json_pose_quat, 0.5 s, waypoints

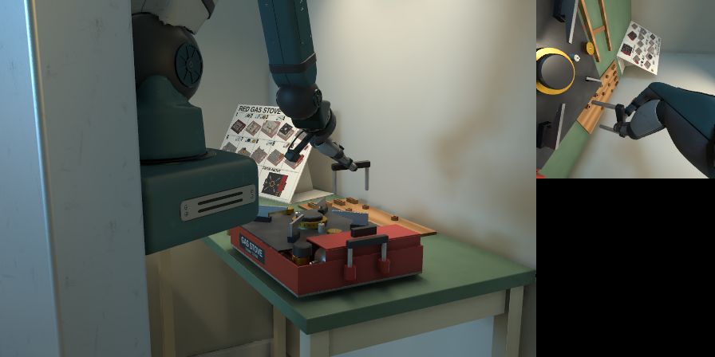R 615 83 190, 62 -41 -66, 58 81 4, 1, tips 16 36 125, 16 58 125, 7 45 62. Base. Camera -349 -526 383, 74 64 -19, 65 -76 -1
{"arm": {"position": [0.615, 0.083, 0.190], "rotation": [0.395, 0.286, 0.866, -0.108], "gripper": 0.001, "thumb": [0.016, 0.036, 0.125], "index": [0.016, 0.058, 0.125], "middle": [0.007, 0.045, 0.062]}, "base": [0.000, 0.000, 0.000]}

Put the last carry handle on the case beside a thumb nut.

{"arm": {"position": [0.602, 0.204, 0.187], "rotation": [0.387, 0.211, 0.896, -0.060], "gripper": 0.000, "thumb": [0.016, 0.047, 0.122], "index": [0.018, 0.048, 0.121]}}
